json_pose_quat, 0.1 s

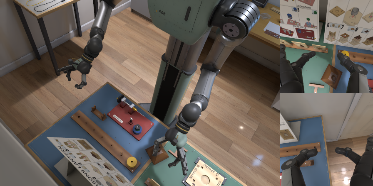R 498 -295 992, 70 -6 -71, -8 -100 0, 43, tips 0 -31 129, 23 102 129, 0 29 130, -23 102 129. L 497 297 989, 70 6 -71, 9 -100 0, 59, tips 0 40 145, 23 -102 129, 0 -38 146, -23 -103 129. Base. Camera 849 352 1847, -51 -33 -79, -64 77 9
{"right": {"position": [0.498, -0.295, 0.992], "rotation": [0.015, 0.924, -0.038, 0.380], "gripper": 0.043, "thumb": [0.000, -0.031, 0.129], "index": [0.023, 0.102, 0.129], "middle": [0.000, 0.029, 0.130], "ring": [-0.023, 0.102, 0.129]}, "left": {"position": [0.497, 0.297, 0.989], "rotation": [0.015, -0.925, -0.040, -0.378], "gripper": 0.059, "thumb": [0.000, 0.040, 0.145], "index": [0.023, -0.102, 0.129], "middle": [0.000, -0.038, 0.146], "ring": [-0.023, -0.103, 0.129]}, "base": [0.000, 0.000, 0.000]}

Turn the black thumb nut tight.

{"done": true}
